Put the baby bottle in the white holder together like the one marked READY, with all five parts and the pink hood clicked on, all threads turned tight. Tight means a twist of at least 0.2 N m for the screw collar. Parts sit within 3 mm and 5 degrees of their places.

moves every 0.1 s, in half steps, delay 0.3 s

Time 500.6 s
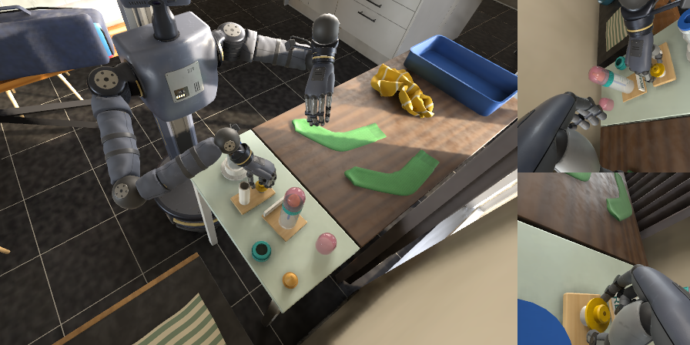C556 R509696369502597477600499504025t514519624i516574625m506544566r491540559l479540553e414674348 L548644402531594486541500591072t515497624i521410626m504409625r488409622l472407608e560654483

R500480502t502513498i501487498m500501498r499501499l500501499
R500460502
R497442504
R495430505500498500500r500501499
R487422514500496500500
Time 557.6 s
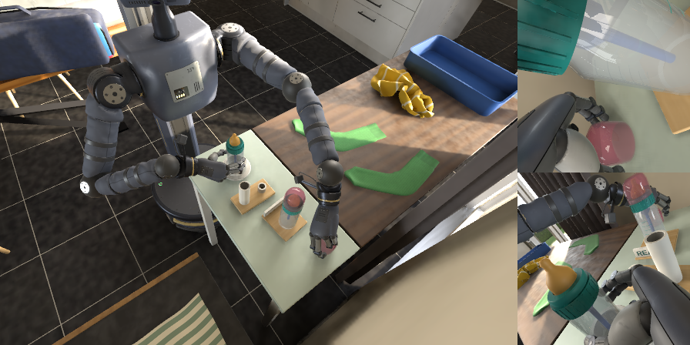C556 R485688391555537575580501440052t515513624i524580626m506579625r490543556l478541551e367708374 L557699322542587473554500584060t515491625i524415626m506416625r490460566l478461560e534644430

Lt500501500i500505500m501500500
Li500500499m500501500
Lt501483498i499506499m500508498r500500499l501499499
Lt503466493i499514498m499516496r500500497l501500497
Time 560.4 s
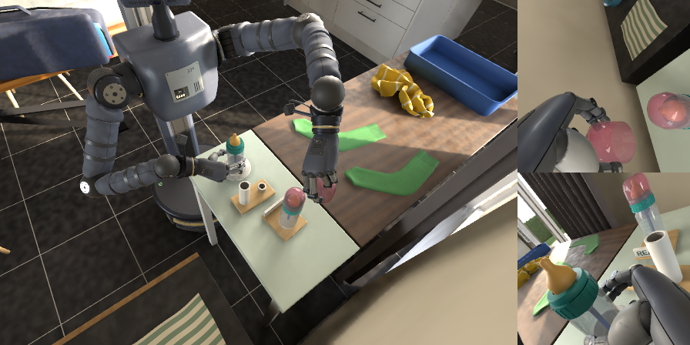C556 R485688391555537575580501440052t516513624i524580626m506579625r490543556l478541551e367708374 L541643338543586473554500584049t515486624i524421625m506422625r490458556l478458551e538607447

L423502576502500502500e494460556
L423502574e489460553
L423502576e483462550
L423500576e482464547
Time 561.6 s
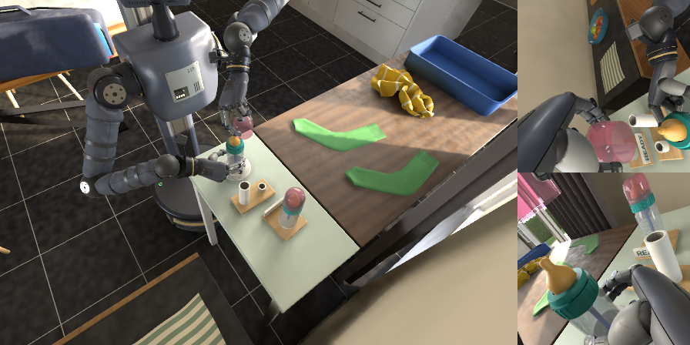C556 R485688391555537575580500440052t515513624i524580626m506579625r490543556l478541551e367708374 L490644388542587473554500584049t515486624i524421625m506422625r490458556l478458551e530580483

L498556502e504508470
L500546500e506510473
L500530500e504508480
L500512500
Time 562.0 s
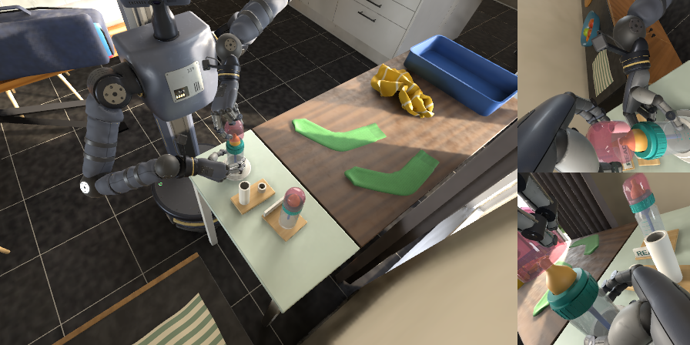C556 R485688391555537575580501440052t515513624i524580626m506579625r490543556l478541551e367708374 L485656393542587473554500584049t515486624i524421625m506422625r490458556l478458551e530581479

hold
hold
hold
L500500502
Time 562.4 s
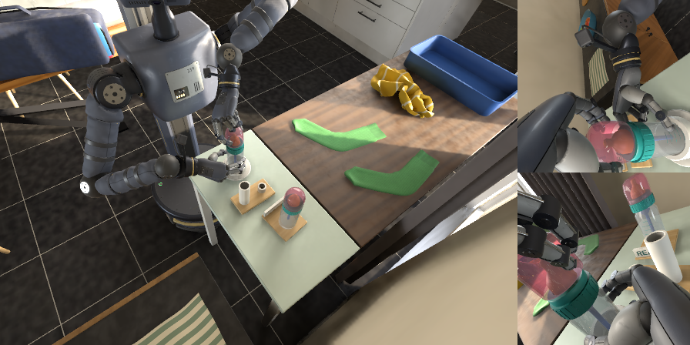C556 R485688391555537575580501440052t515513624i524580626m506579625r490543556l478541551e367708374 L485661393542587473554500584049t515486624i524421625m506422625r490458556l478458551e531582475

L501502504
L502506502
L502510500
L500510500
L500510502
L500510502
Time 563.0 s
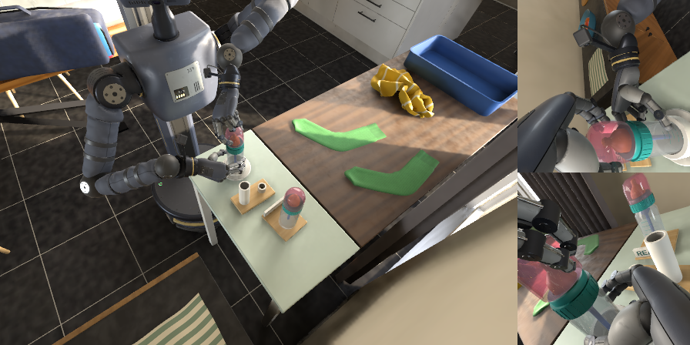C556 R485688391555537574580501440052t515513624i524580626m506579625r490543556l478541551e367708374 L485662394542587473554500584049t515486624i524421625m506422625r490458556l478458551e531583475

L500510500
hold
hold
hold
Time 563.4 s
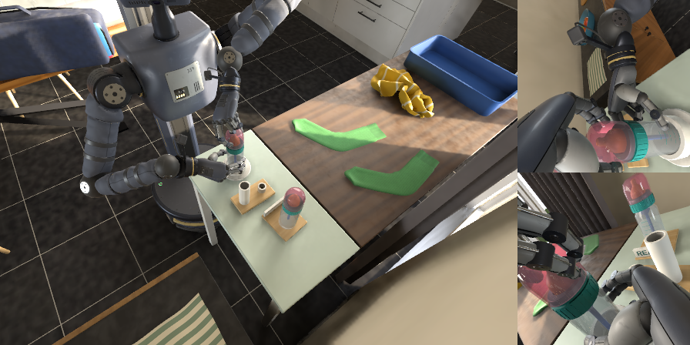C556 R485688391555537574580501440052t515513624i524580626m506579625r490543556l478541551e367708374 L485664394542587473554500584049t515486624i524421625m506422625r490458556l478458551e532584474

L500510500
L500516500
L500522502
L502528502t507457486m500523493r500499500
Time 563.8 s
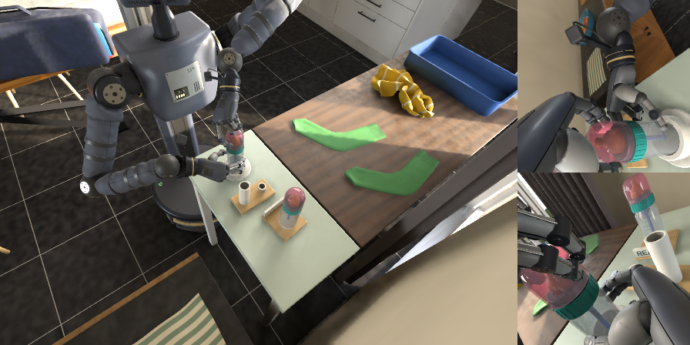C556 R485688391555537574580500440052t515513624i524580626m506579625r490543556l478541551e367708374 L485665394542587473554500584049t514486624i524421625m506422625r490458556l478458551e532584473

L504530503
L504532501
L504532501t508456487m500522494
hold
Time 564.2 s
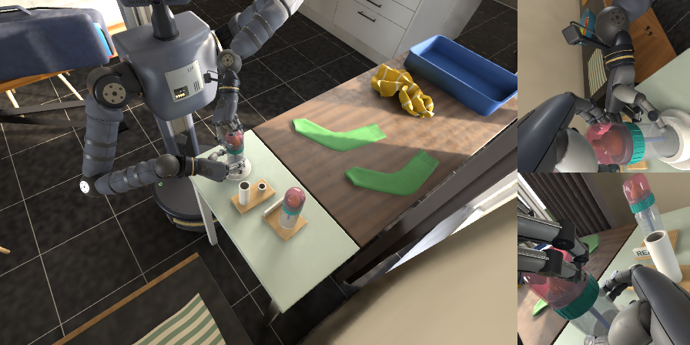C556 R484688392555537574580500440052t515513624i524580626m506579625r490543556l478541551e367708374 L485666393542586472554501584049t511487624i523423625m506423625r490457556l478458551e533585472

hold
L506514501e498498500
L506498501e494490511
L506494499e496492511
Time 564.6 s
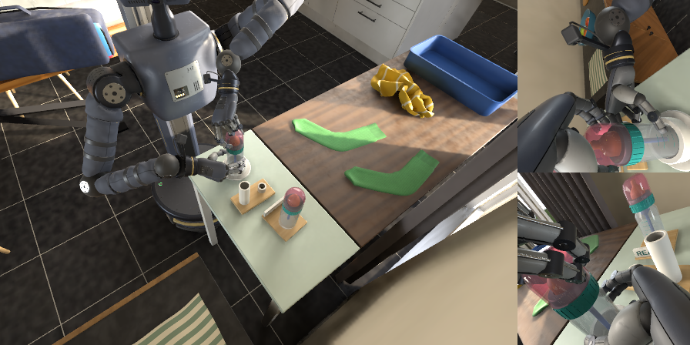C556 R484688392556537574580500440052t515513624i524580626m506579625r490543556l478541551e367708374 L484666394542586471554502584049t509487624i523423624m505423624r490457556l478458551e533585471

L504490501
L502490502
Lt503456486
hold
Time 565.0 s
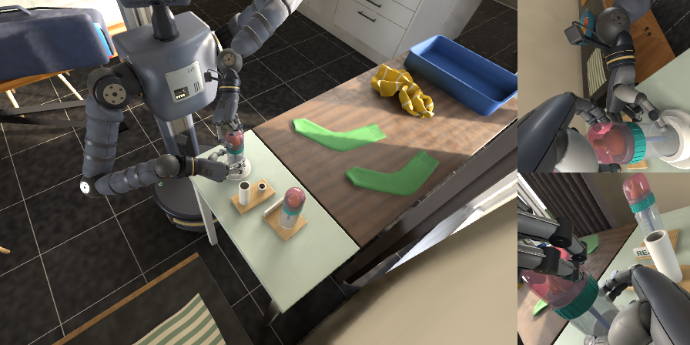C556 R485688392555537575580500440052t515513624i524580626m506579625r490543556l478541551e367708374 L485665394541587473554500584049t513487624i524422625m506423625r490457556l478458551e532584473

hold
R500502500t500510499i500495500m499495499 L500500500t501477496i499512498m500512497
Rt499500500i500499500m500500501 L500504500t501500500i500501500m500501500
Rt500498500i500501500m500501500 Lt500501500i500498500m500499500
Rt500498500i500503500m500503500 L500502502t500502500i500497500m500497500
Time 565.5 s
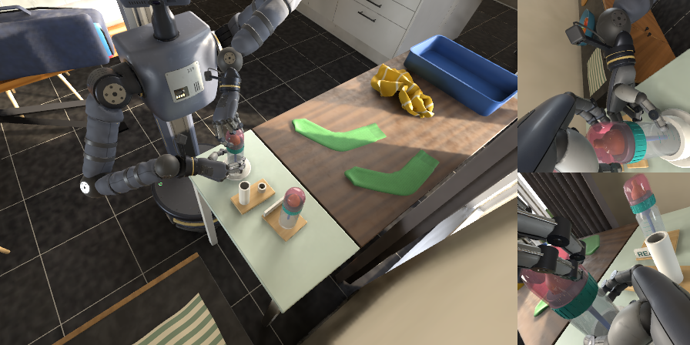C556 R485687392555537575580500440052t516513624i524580626m507579625r490543556l478541551e367708374 L485664394541587473554500584049t513487624i524422625m506422625r490457556l478458551e532583474

Rt500497500i500504500m500504500 Lt500502500i500496500m500496500
R496498497t500493500i500507500m500508500r500499502l500499501 L500496502t500507499i500493500m500492500r500501502l500501501
R485490483t500490500i499510500m500511500r500497503l501497503 L500478500t501510500i500488501m500488500r500500504l501503503
R473484464r500499505l501498505 L500456500t501507500i500492500m500492500r500501505l500501504
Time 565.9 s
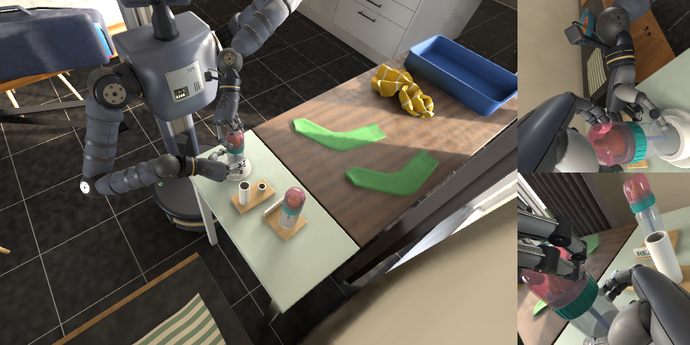C556 R485687391555537575580501440056t515510624i524581626m506580626r490543556l478541551e367708374 L485665394541587473554500584054t514490624i524420625m506421625r490457556l478458551e532584473

R463476451t500496500r500499504 L503436505r500501503l500501503
R459472444l500500502 L511424515t500499500r500503504l500499504
R459472444r500500502l500500502 L533434538r500502504l501501504e535524575
R462474447r500500502 L557452559r500501504l501501504
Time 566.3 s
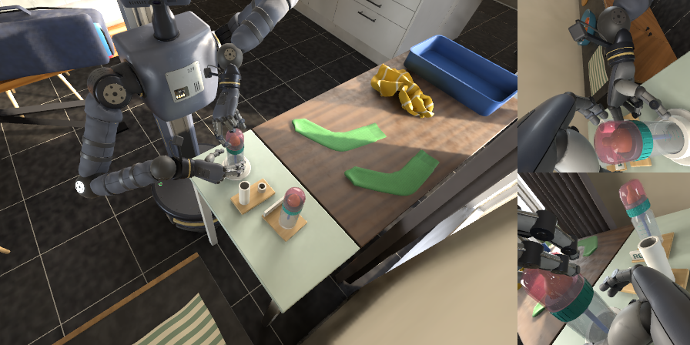C556 R483686389555537575580501440074t515502625i524591626m506591626r490541558l479539553e364705372 L485662394542587474554500584073t514498624i524410626m506410626r490457559l478460553e531582477

R469476455r500500502 L566466567
R473480462r500500502l501500502 L560474564e550572584
R474486468r500500502 L550480555e541570568
R481490474r500500502l500500502 L543482546e524554560
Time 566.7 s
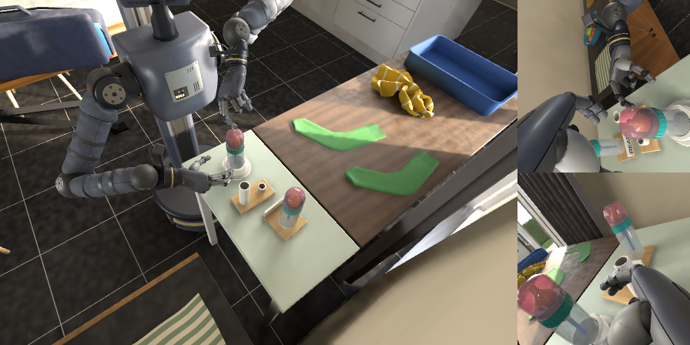C556 R472679375555537574580500440078t515500625i523593626m506593626r490541563l478539557e355697368 L492646401542587473554500584074t515498624i524408625m506409626r490460565l479461558e537586494

R491494486 L537486536e512540550
R496498497r500499501 L529490529
L515494515
hold
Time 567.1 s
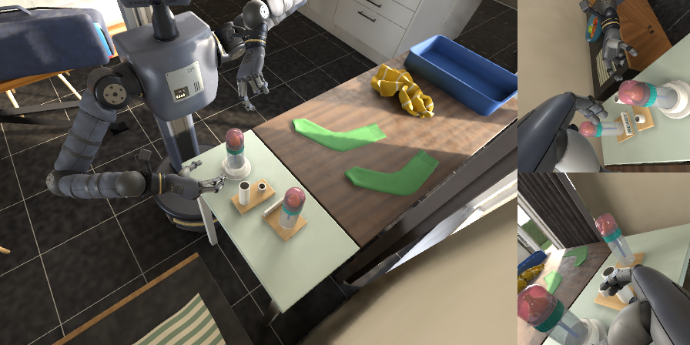C556 R467676368555537574580500440078t515500625i523593626m506593626r490541565l479539559e351693367 L503641413541587473554500584074t515498624i524408625m506409626r490460566l479461559e546600510

hold
hold
hold
hold
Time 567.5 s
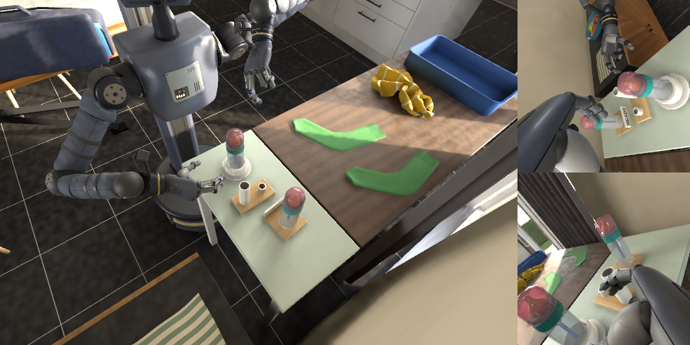C556 R467675367555537574580501440078t515500625i523593626m506593626r490540566l478539560e351693367 L508639418541587473554500584074t515498624i524408625m506409626r490460566l479461559e547605515

hold
hold
hold
hold
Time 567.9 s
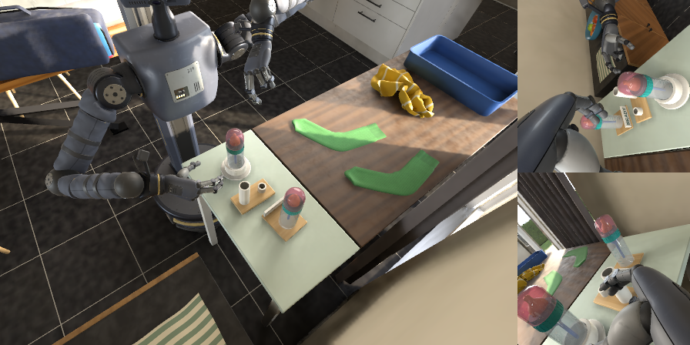C556 R467675367555537575580501440078t515500625i523593626m506593626r490540566l478539560e351693367 L508639418542587473554500584074t515498624i524408625m506409626r490460566l479461559e546605515

hold
hold
hold
hold
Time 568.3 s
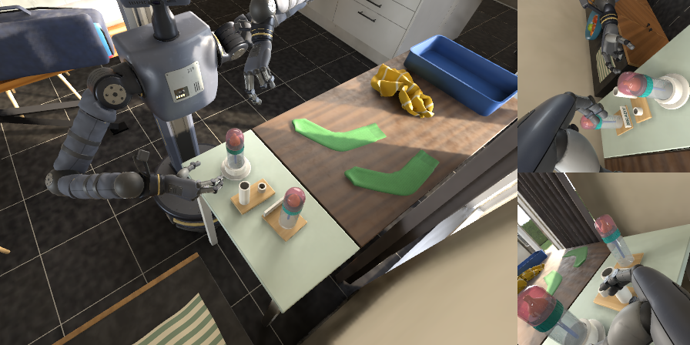C556 R467675367555537575580501440078t515500625i523593626m506593626r490540566l478539560e351693367 L508639418542587473554500584074t515498624i524408625m506409626r490460566l479461559e546605515

hold
hold
hold
hold
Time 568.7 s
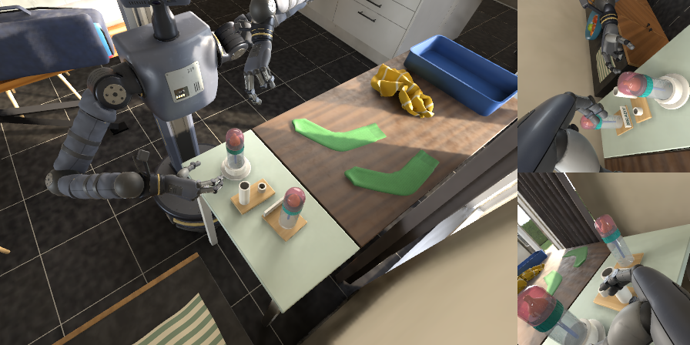C556 R467675367555537575580501440078t515500625i523593626m506593626r490540566l478539560e351693367 L508639418542587473554500584074t515498624i524408625m506409626r490460566l479461559e546605515

done
